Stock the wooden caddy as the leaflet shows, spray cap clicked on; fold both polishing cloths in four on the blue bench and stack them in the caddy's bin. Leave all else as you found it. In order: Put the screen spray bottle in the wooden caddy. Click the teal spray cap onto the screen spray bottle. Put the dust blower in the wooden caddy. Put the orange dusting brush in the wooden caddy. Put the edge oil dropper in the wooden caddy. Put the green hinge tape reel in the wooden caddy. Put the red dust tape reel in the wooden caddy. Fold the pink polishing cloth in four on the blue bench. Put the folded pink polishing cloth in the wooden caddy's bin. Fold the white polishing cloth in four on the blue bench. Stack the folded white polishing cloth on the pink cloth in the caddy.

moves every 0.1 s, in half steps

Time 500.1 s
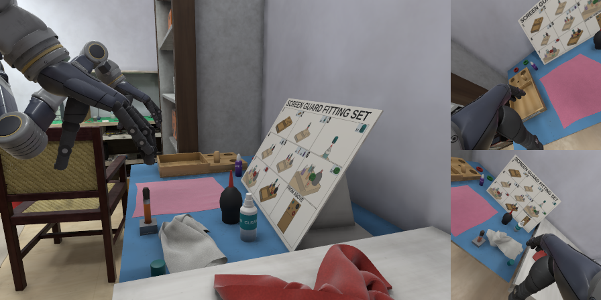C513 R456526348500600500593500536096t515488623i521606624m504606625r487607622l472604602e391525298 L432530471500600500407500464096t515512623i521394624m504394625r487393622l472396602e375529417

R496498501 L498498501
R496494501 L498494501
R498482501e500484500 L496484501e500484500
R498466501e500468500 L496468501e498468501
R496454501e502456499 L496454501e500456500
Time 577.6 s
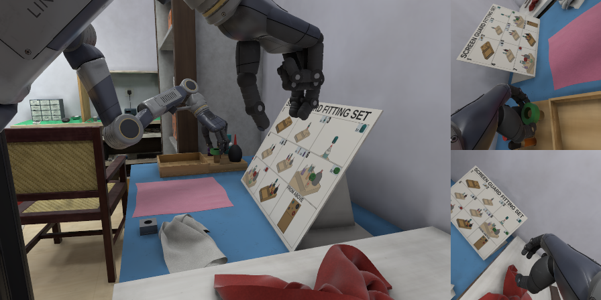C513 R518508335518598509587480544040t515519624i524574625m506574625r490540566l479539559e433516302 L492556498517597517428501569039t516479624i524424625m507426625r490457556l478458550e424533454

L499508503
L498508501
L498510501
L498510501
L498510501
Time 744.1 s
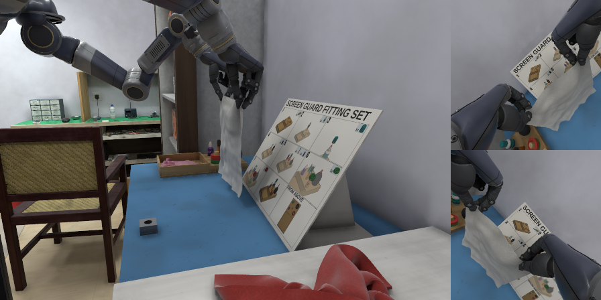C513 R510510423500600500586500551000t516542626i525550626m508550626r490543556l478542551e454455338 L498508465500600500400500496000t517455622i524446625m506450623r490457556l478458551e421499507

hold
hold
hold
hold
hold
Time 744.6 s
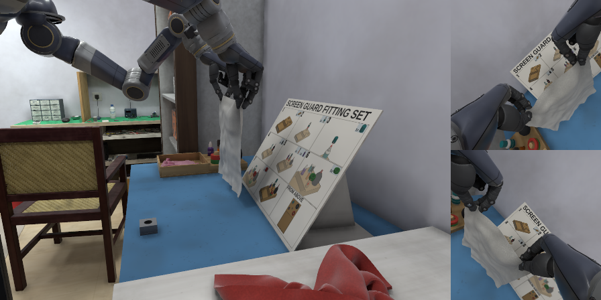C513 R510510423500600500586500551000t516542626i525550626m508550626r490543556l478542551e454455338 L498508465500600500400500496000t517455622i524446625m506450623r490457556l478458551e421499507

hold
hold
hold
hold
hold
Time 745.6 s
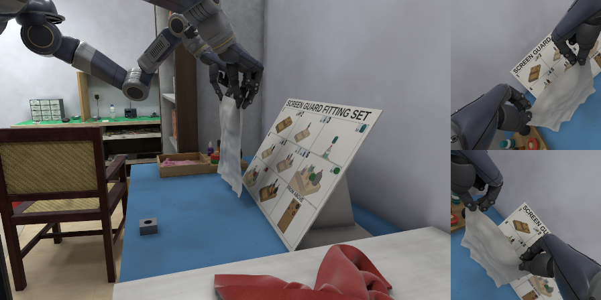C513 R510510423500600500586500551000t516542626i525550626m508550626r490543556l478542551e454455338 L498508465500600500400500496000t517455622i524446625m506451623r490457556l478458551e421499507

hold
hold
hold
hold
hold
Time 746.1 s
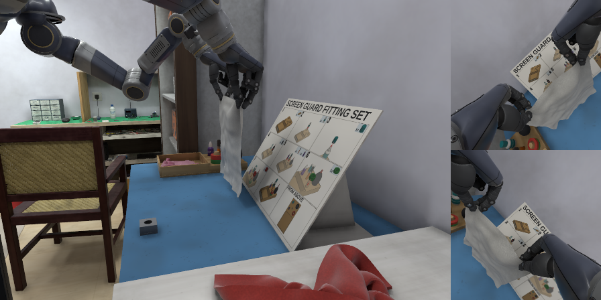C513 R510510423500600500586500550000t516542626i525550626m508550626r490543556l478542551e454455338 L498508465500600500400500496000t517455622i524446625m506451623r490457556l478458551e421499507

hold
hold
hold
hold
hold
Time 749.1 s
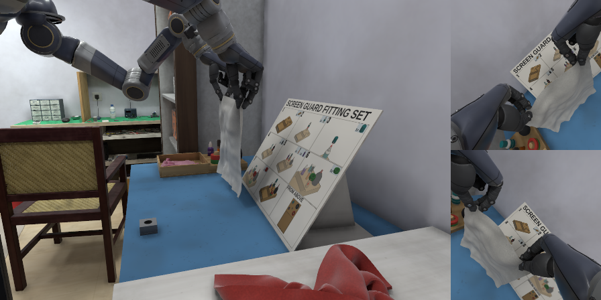C513 R510510423500600500586500551000t516542626i525550626m508550626r490543556l478542551e454455338 L498508465500600500400500496000t518455622i524446625m506451622r490457556l478458551e421499507

hold
hold
hold
hold
hold
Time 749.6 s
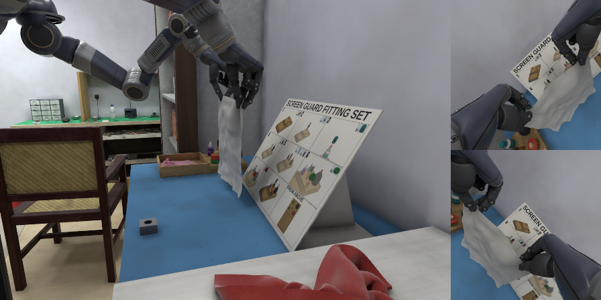C513 R510510423500600500586500551000t516542626i525550626m508550626r490543556l478542551e454455338 L498508465500600500400500496000t518455622i524446625m506451622r490457556l478458551e421499507

hold
hold
hold
hold
R484520497 L484520497
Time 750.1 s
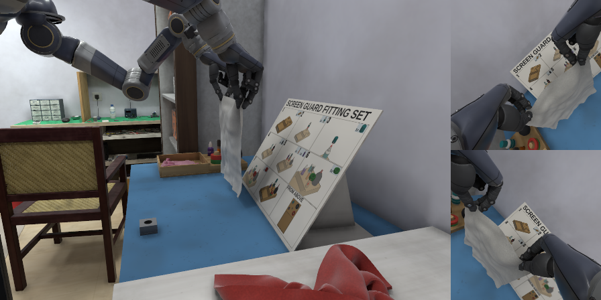C513 R510510423500600500586500551000t516542626i525550626m508550626r490543556l478542551e454455338 L498508465500600500400500496000t518455622i524446625m506451622r490457556l478458551e421499507

R468540494e494510487 L468540492
R456546489 L454548488
R446542484 L445544487e465540510
R440540484 L440542484
R440540484 L439542482
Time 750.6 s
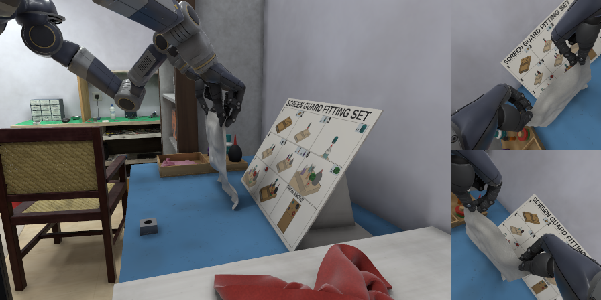C513 R498522420500600500586499550000t516542626i525550626m508550626r490543556l478542551e450459332 L486520462500600500400500496000t518455622i524445625m506451622r490457556l478458551e412510508

R442542484 L442544484
R444544485e487522481 L442546486
R446548484e489524485 L444548485e455540498
R447550486 L447550486e454542496
R449552486 L447554488499500498500e447544493
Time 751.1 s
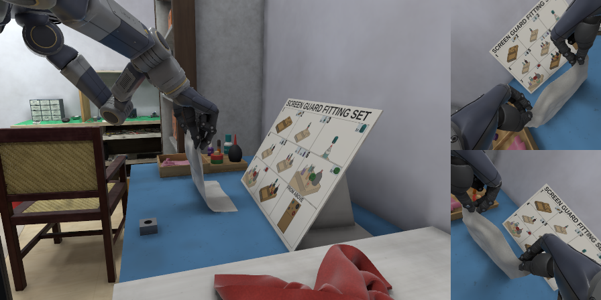C513 R483535415500600500586500550000t516542626i525550626m508550626r490543556l478542551e446466326 L470534457500600500400500496000t518455622i524446625m506451622r490457556l478458551e399522507

R451550485499500498500 L449552486501500496500
R449552486501500496500 L447554486502500493500
R449550486503500495500 L447552486501502491500
R453548486504500494500 L449552488501502491500
R456546487503498495500 L454550488501500491500e397534457
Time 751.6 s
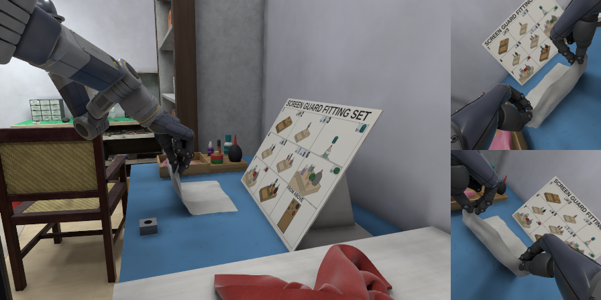C513 R470549411504600502586495550000t516542626i525550626m508550626r490543556l478542551e437481320 L457549454507600501400507497000t518455622i524446625m506451622r490457556l478458551e376535501

R461544490503498495500 L461542490499500492500e413520472
R466540493 L467536490499500492500e450500515
R468536494503500497500 L468536492500500494500
R468542492503500495500 L464544493502502493500
R463552489503500495500 L459556491501502491500
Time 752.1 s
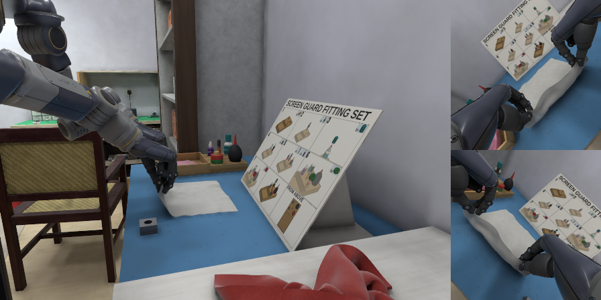C513 R461561409508600505585490551000t516542626i525550625m508549626r490543556l478542551e426493316 L448560451515599501401515497000t518455622i524446625m506451622r490457556l478458551e363534506

R463552489503500495500e451538491 L458558489499502492500
R467548490503500495500e456530496 L463552491500500494500
R479532494e470520498 L477534493499500496500
R491514499e487510500 L491514497
R498502501500498500500e498502501
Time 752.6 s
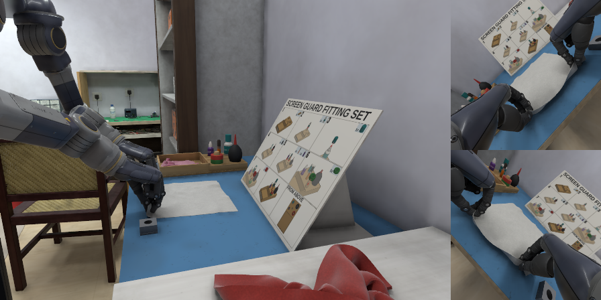C513 R454571407512599507585486551000t516542626i525549625m508549626r490543556l478542551e416501315 L441571449521598500402521497000t518455622i524446625m506451622r490457556l478458551e362530515

Re502498499
hold
hold
hold
hold
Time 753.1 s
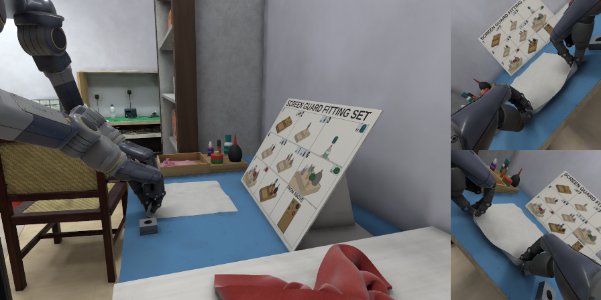C513 R455571407511599507584487552000t516542626i525549625m508549626r490543556l478542551e416500315 L441571449520598500402520498000t518455622i524446625m506451622r490457556l478458551e362530515

hold
hold
hold
R511482501499502503500 L512480504499500504500
R525464504498500507500 L525462506499500509500
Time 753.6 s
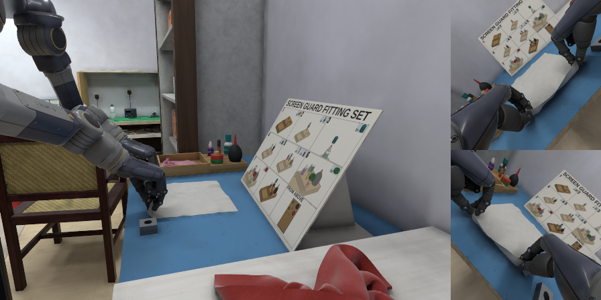C513 R456569407510599506585488551000t516542626i525550625m508549626r490543556l478542551e417499315 L443568449518598500402518497000t518455622i524445625m506451622r490457556l478458551e362530514

R532456508497498509500 L536452507498502511500
R535454509497500509500 L541452509498500511500e500532430
R530460509498500507500 L536460507499500509500e493534411
R526470508498500507500 L530470507498500507500e500526418
R525474506498500507500 L526476508498500507500e523512454
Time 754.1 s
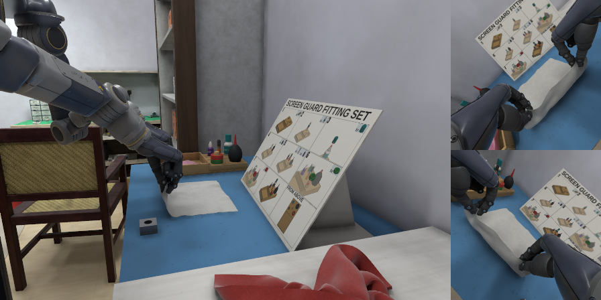C513 R465559409502600504585497552000t516542626i525550626m508550626r490543556l478542551e432487318 L452558451508600497400508498000t518455622i524445625m506451622r490457556l478458551e362538496

R532476506498500507500 L531478511499500509500e559494507
R546476510496500508500 L547476516499500511500
R555480513497500509500e552442535 L562476515498500511500
R559488514498500511500 L566486514496500512500
R559500514498502511500 L563500512496498512500
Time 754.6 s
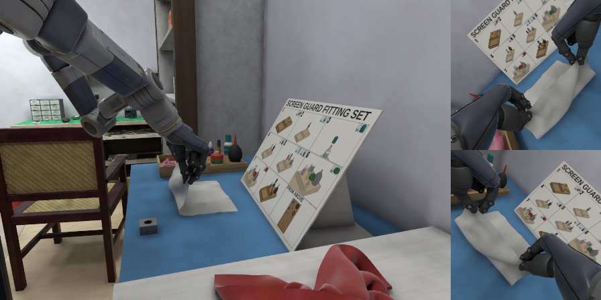C513 R478554411493600501585505552000t516542626i525550626m508550626r490543556l478542551e444473325 L465554454497600496400497498000t518454622i524445625m506451622r490457556l478458551e385531503

R557512512497502509500 L561512511496498512500
R553522512497500509500 L556524511496500512500
R550530511497500509500 L553534512498500511500
R546538510496500508500e527510542 L549540513499500509500
R540544507e520520535 L542546513
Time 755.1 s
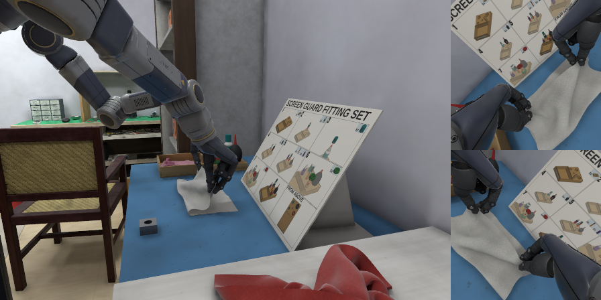C513 R494563415483599498584515551000t516542626i525550626m508550626r490543556l478542551e453471336 L482562457484599493401484498000t518454622i524445625m506451623r490457556l478458551e399524504

R534542507e514528529 L535546509
R525540506e510528524 L526542508
R516528503 L517530507
L505516503
hold
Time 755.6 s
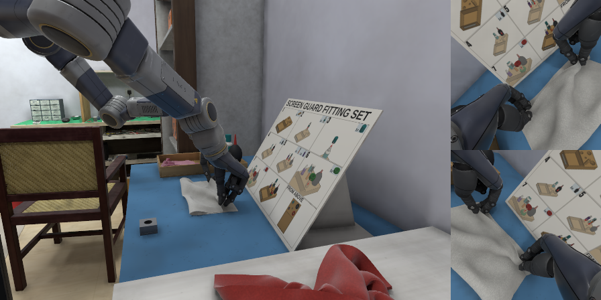C513 R499570416484599498584515551000t516542626i525550626m508550626r490543556l478542551e455477341 L488571458485599493401485498000t518454622i524445625m506451623r490457556l478458551e402523502

hold
hold
hold
R503500501 L503500503
R508502504i495488495 L508500504
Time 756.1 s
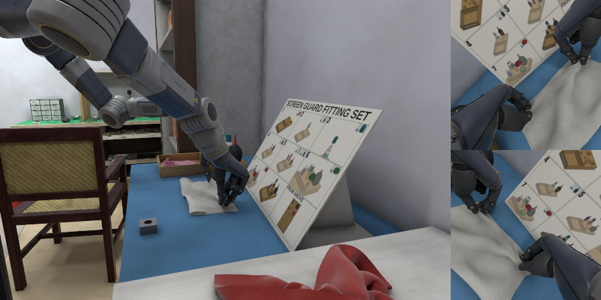C513 R500570416484599498585515551000t516542626i525550626m508550626r490543556l478542551e455477341 L489571458485599493401485498000t518454622i524445625m506451623r490457556l478458551e402523502

R506500504t501515494i497495498m498497496r500499502l500499501 L507500502t499496498i499504498m500497500r500501502l500501501
R504498505t500495499i500510501m500511499r500498507l501499502 L504498501t498511501i500492500m500486502r500502506l501503503
R504498505t500482499i500519500m500517500r500498506l501498507 L504498501t497522502i500485500m500479502r500504507l501502505
R504498505t500479499i500522500m499520500 L504498501t497524502i500484500m500481502r500502507
R503498503t500483499r500500502 L504498501t499515501i500490500m500490501r500501505l500500503
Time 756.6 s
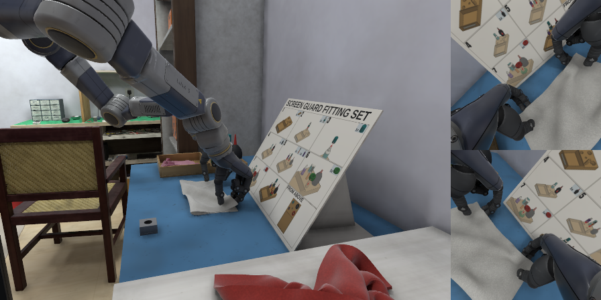C513 R502571417484599498585515551027t515526625i524568626m507568625r490540562l479540558e456477343 L491571458485599493401485498030t515475624i524430625m506430625r490460564l479460556e404522502

R503498503t500493500i500507499m499506500r500500502l500499502 L506498500r500500502
R504498505t500499500r500500502 L506496500r500500502l500500502
R504492505t500499500r500500502l500500501 L505492503t500499500i500501500m500501500
R496476501t500500499r500500502 L497476509l500500502
R484462495500502500500e498472488 L485460518500502500500e496492520
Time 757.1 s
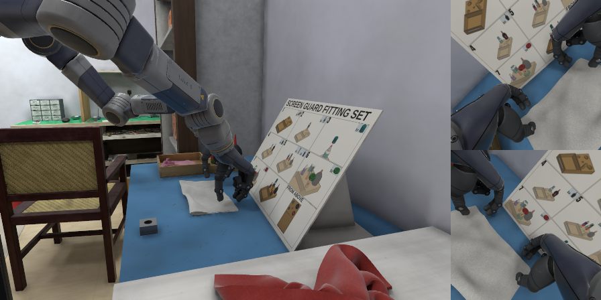C513 R502567417484599498585515551035t515522624i524572626m506572626r490540565l478539559e457476343 L492567460485599493401485498033t515477624i524429625m506429625r490460566l478460559e405521502

R453462486500510494500e487474468 L465448533501512497500
R425470477500520487500t500500501e473494452 L444442546503522495500
R411484473499524485500t500500501 L427446552502530493500
R413498474499524485500 L419454555501536491500
R432506481500520487500 L415464554501538491500
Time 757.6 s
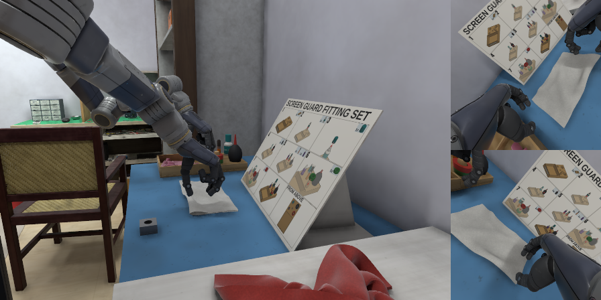C513 R483562411495600500594504534035t515522625i524572626m506571626r490540566l479539559e448479331 L475553473492600498403492523032t515477624i524430625m506429625r490460566l478460559e390525512

R454506488499514492500 L413468555501538491500
R477504493499508496500 L412474553501536491500e413520510
L417480547499534492500
L434486535500528494500
L453492524501520497500
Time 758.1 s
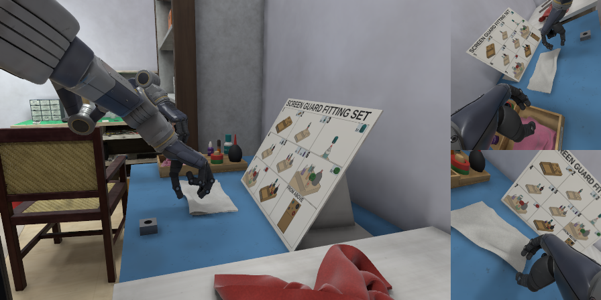C513 R479563410498600500596502529035t515522625i524572626m506571626r490540566l479539559e445484328 L455547485500600500413500550032t515477624i524430625m506429625r490460566l478460559e367531513

L477496512500510500500
hold
hold
hold
hold
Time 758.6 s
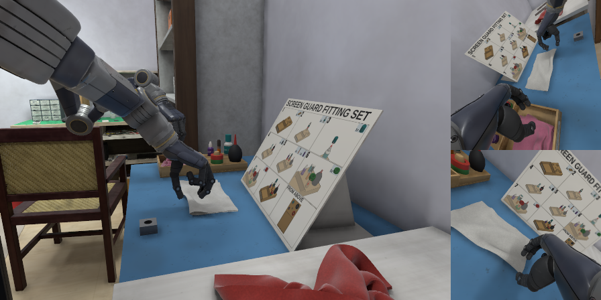C513 R479563410498600500596502529035t515522625i524572626m506571626r490540566l479539559e445484328 L453547486500600500415500552032t515477624i524430625m506429625r490460566l478460559e365531513

R496518499501500496500e496514501
R493536498501498491500e488532502
R496536499502498493500e488532502 L497500499
R498528501e493524504
R498520501e497514505
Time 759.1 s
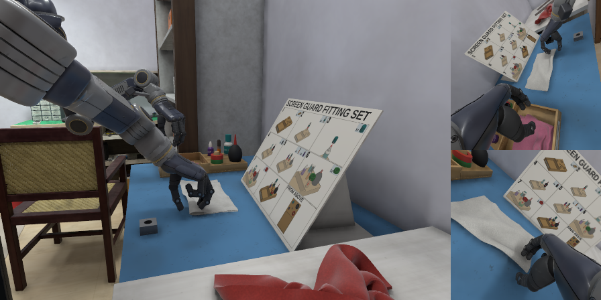C513 R479571410502600501595498530035t515522625i524572626m506571626r490540566l479539559e442490329 L453547486500600500415500552032t515477624i524430625m506429625r490460566l478460559e365531512

R497512499e499508504
R497506499e501504502
Rt500502500i500499500m500499500e501502502
R500502500t500506499i500497499m500497499
R503502501501500497500t501511498i499494499m500495499r500500497l500500497
R505502503t501515497i499493499m500493498l501500497
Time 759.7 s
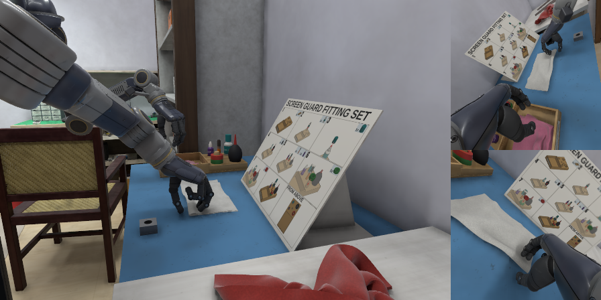C513 R479572410503600501595497530029t515525624i524569625m506569625r490540565l478539559e442491329 L453547486500600500415500552032t515477624i524430625m506429625r490460566l478460559e365531513

R507500502t501510498i500496500m500496499r500500497
R505500503499502498500t500509498i500496499m500495499r500500497l501501498
R503498501t500503500m500497500l501501498
R503498501501500497500t500506498i500496499m500496499r500500497l500500498
R503498501t500505498i500496499m500496499r500500497l500500498
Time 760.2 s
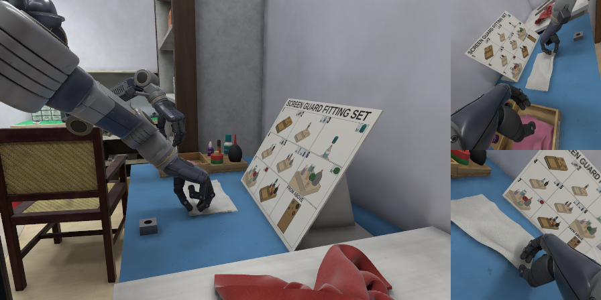C513 R481573410504600501595496530009t516538622i523562624m506562624r490540561l479540555e442492329 L453547486500600500415500552032t515477624i524430625m506429625r490460566l478460559e365531513

R503500501501500497500t500505499i500496500l500500498
R503500503r500501497l500501498
R503498501t500502500i500498500m500498500l500501498
R503498501501500497500t500503500i500498500m500498500
R504498501i500497500m500497500r500501499l500501499
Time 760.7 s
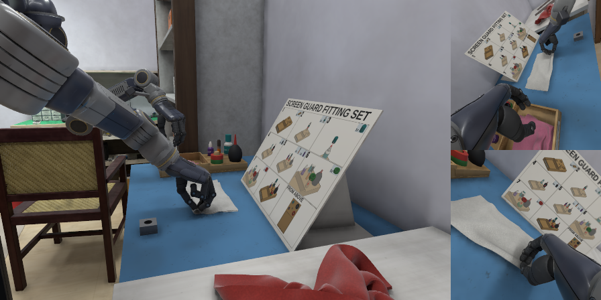C513 R482573411506600502595494530000t516543621i523557624m506558623r490541557l478541552e442493330 L453547486500600500415500552032t515477624i524430625m506429625r490460566l478460559e365531513

R503500501t500503500
R503498501499500498500t500503499i499497499m500497500r499502499
R500498500t500503499i499497499m500497500
Rt500503499i499497499
hold
Rt501504499i500497500
hold
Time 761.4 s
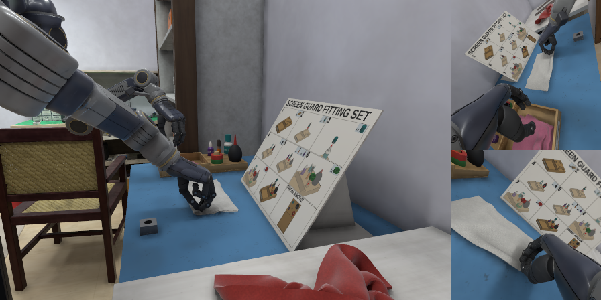C513 R483573411507600502595493530000t516545621i523555624m506554623r490543556l478542551e442493330 L453547486500600500415500552032t515477624i524430625m506429625r490460566l478460559e365531513

Ri500496499m500498499
Rt501505498m500497499
hold
Ri499496499
hold
R497500499
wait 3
R500492500t500503499i500498499m500499500r500500501
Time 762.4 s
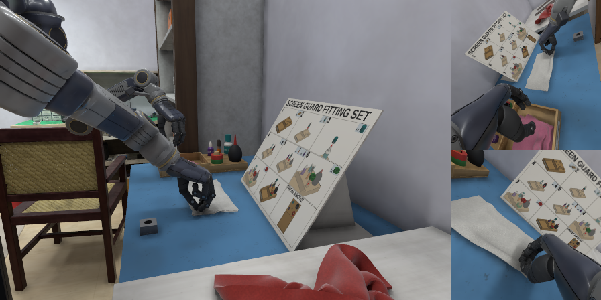C513 R483573411507600502595493530000t516545621i523554624m506553623r490543556l478542551e442493330 L453547486500600500415500552032t515477624i524430625m506429625r490460566l478460559e365531513

R497486499501500502500t500493501i500505500m500506501r500498503l500500502
R489484498498500507500t499483503i501512501m500514502r500499505l501497505
R482486496496500512500t499480503i501514501m500515502r500499505l501498504e518468502
R488492496497500509500i500510501m500511501r500499504l500499503
R496496499i500505500r500500502l500500502
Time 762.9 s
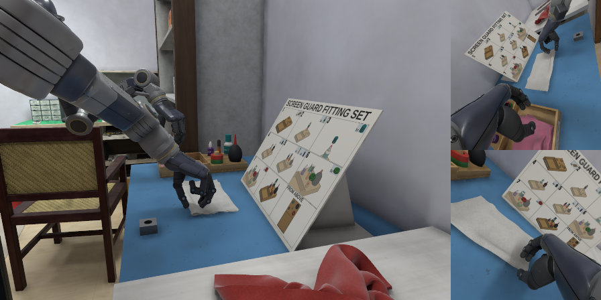C513 R480570410501600500596499530026t515527624i524568625m506568625r490541562l478540556e444488330 L453547486500600500415500552032t515477624i524430625m506429625r490460566l478460559e365531512

R500500500r500500502
R500502500r500500502l500500502
R498508501r500500502
R498512501r500500502l500500502
R498512501l501500501
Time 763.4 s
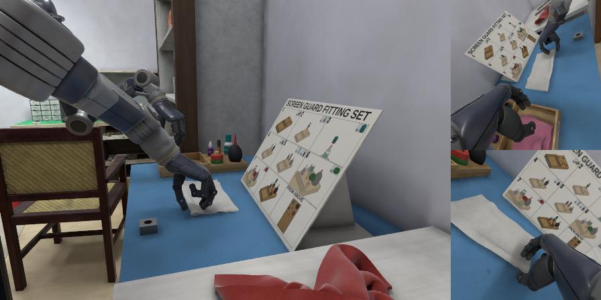C513 R480571410500600500596500530030t515524624i524569625m506570625r490541565l478540558e444489330 L453547486500600500415500552032t515477624i524430625m506429625r490460566l478460559e365531512

R498508501r500499501
R500502500r500499501l501499501
R503500501
R507500502
R507500502
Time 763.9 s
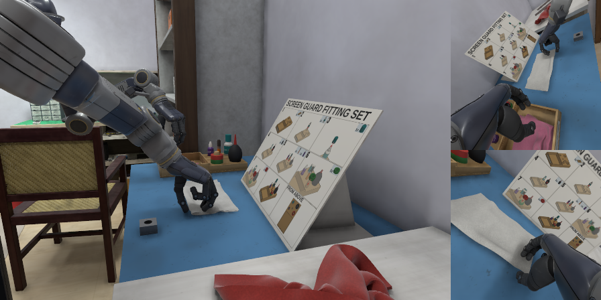C513 R481573410500600500596500530030t515524624i524569625m506569625r490540566l479539560e444490331 L453547486500600500415500552032t515477624i524430625m506429625r490460566l478460559e365531512

R507500502
R507500502m500501501
R504500501
hold
Ri500501501
hold
Rm500502501
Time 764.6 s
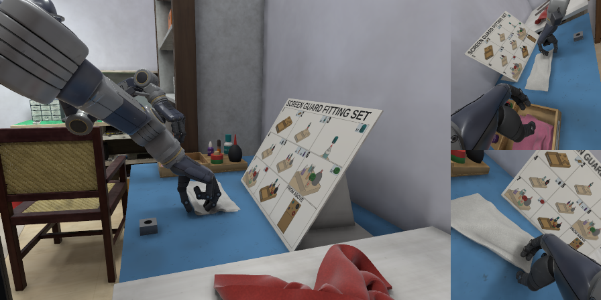C513 R483572411500600500596500530029t515524624i524569626m506569625r490540566l479539560e445490331 L453547486500600500415500552032t515477624i524430625m506429625r490460566l478460559e365531512

hold
hold
R497502499501500496500
R497502499502500493500t500502500i500498500m500500501
R498502501503500495500t500506499i500496499m500497499r500500499l500501499
R503502501t501510498i499493498m500495498r500500497l501500497
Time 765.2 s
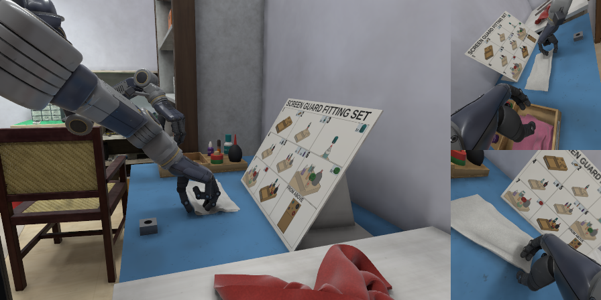C513 R483572411504600501595496530027t514525624i524566625m506567625r490540566l479539559e443492330 L453547486500600500415500552032t515477624i524430625m506429625r490460566l478460559e365531512

R504502501499500498500t502516496i499492498m500492497l501500497
R504502501t501511498i499496499m500496499r500500497l501500497
R503500501501500497500t501508498i500496499m500496499r500500497l501500497
R501498502t500506498i500496499m500497499
R498498501501500496500t500506498m500496499r500500497l500500498
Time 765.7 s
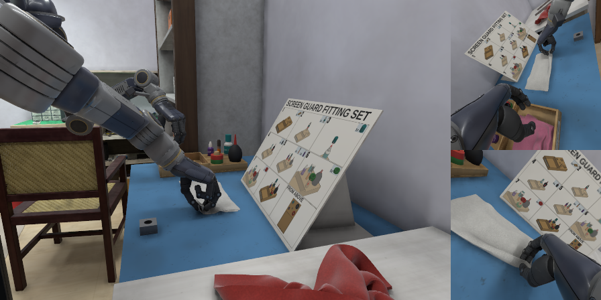C513 R484573411506600502595494530003t516541621i523558623m506560623r490540561l480539555e443492331 L453547486500600500415500552032t515477624i524430625m506429625r490460566l478460559e365531513

R498498501502500493500i500497500r500501497l500500498
R497498499502500493500t500503500i500498500m500497500l500500498
R497498499503500495500t500503500i500498500r500501498l500501498
R496498499503500495500i499497500m500497500r500501498
R496498499501500496500t500504499i499496500e497502499
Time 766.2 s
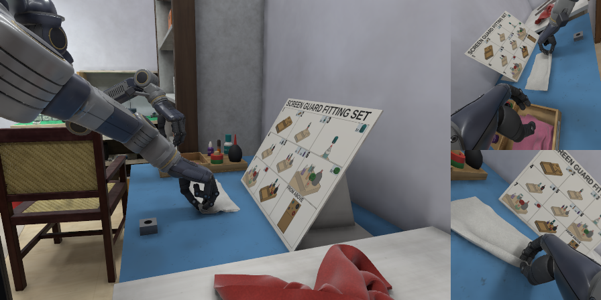C513 R484573411511599503595488530000t516543621i523556624m506556623r490541557l479540552e441495329 L453547486500600500415500552032t515477624i524430625m506429625r490460566l478460559e365531512

Rt500505499i499495499m499497500r500501499l500501499e503498501
Rm499497499r499501499
Rt501506498i500495498m500497499l500501499
Rt501507498i500494498m500497499r500501499
Rr500501499l500501500
hold
R500500500m500496499
Rt500507497i498494498
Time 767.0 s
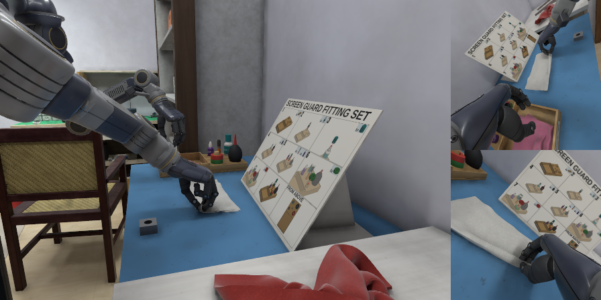C513 R484573411511599503595488530000t516543622i524555624m506555623r490543556l478542551e441495329 L453547486500600500415500552032t515477624i524430625m506429625r490460566l478460559e365531512

hold
Rt500508497i498493498
hold
Rt501508497
Rt501509497m500496498
hold
R496486501500496500500t501514494i499491496m500494497
R492468503499492504500t502515493i498490496m499493496
R493458504500490506500t502516493
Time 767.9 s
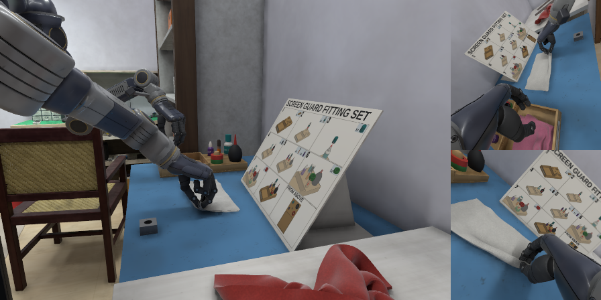C513 R484569412510599503594490532000t516543622i524554625m506554624r490543556l478542551e442492329 L453547486500600500415500552032t515477624i524430625m506429625r490460566l478460559e365531512

R492456509499488504500e521450499
R494468508499490504500m500493497
R497486503499496503500
hold
Ri499489496
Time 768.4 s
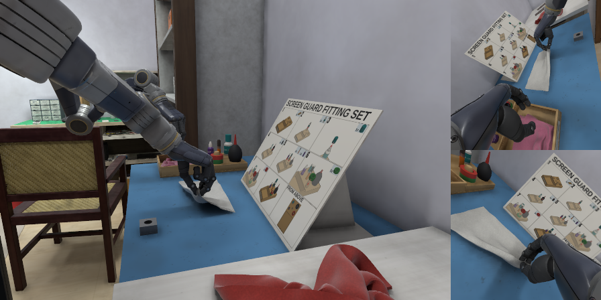C513 R483563413507600503592493538000t516543622i524554625m506554624r490543556l478542551e445484328 L453547486500600500415500552032t515477624i524430625m506429625r490460566l478460559e365531512

Rm499492496
hold
hold
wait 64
R501490508498482501500t502517493
R502482518499464503500t502517492i497490496
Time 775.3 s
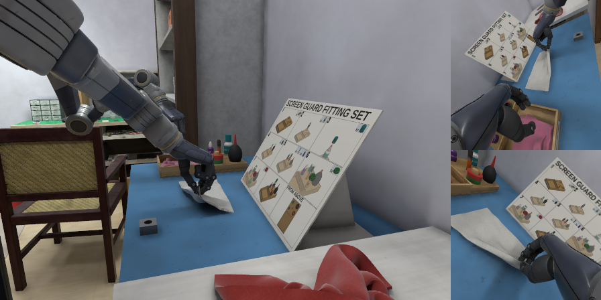C513 R483562414506600503588493547000t516544622i524553625m505553623r490543556l478542551e446482329 L453547486500600500415500552032t515477624i524430625m506429625r490460566l478460559e365531512

R505478526497452505500m500492496
R506476532496446506500t502518492e546388548 Le502500499
R508474535496444506500e551368578
R505476534497446503500e543368604
R505482526498462501500e526406590
